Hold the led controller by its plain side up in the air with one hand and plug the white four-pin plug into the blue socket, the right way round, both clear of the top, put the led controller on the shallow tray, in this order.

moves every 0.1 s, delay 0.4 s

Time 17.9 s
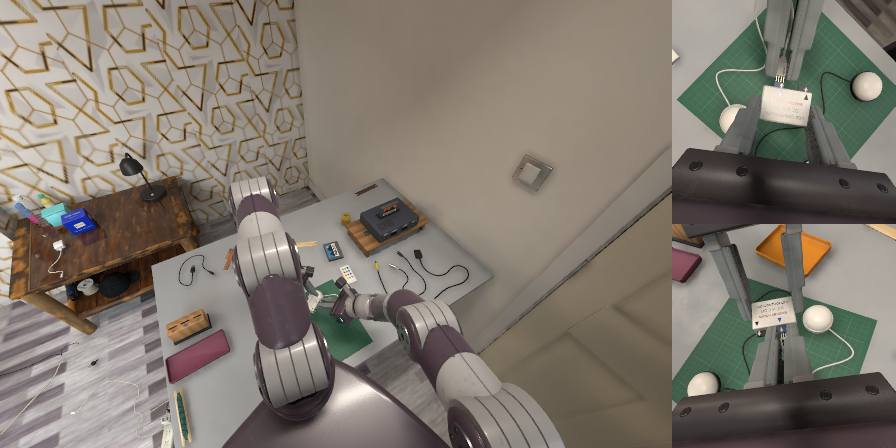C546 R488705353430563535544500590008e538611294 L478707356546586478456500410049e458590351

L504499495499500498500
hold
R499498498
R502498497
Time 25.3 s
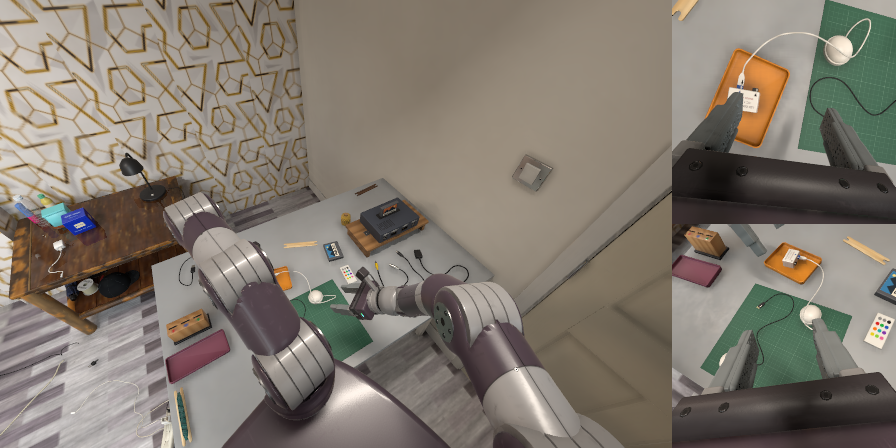C546 R501682346430562535544499590059e547587289 L439702375544586527554500416085e434590337

hold
hold
hold
hold
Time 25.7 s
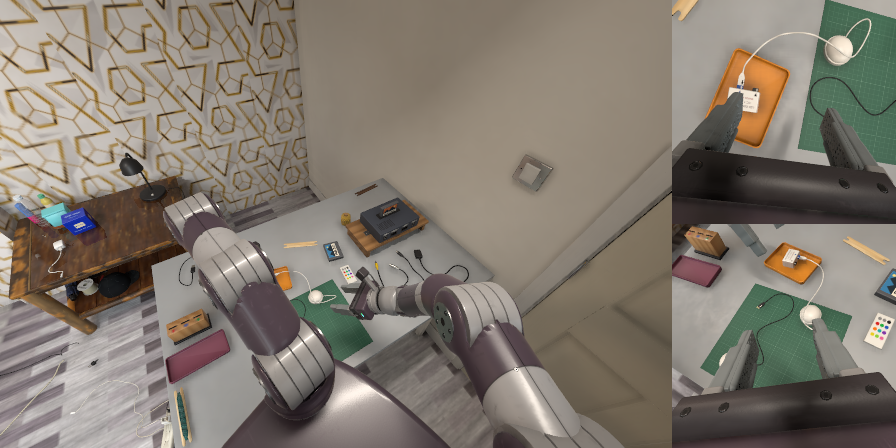C546 R501682346430562535544499590059e547587289 L439702375544586527554500416085e434590337

done
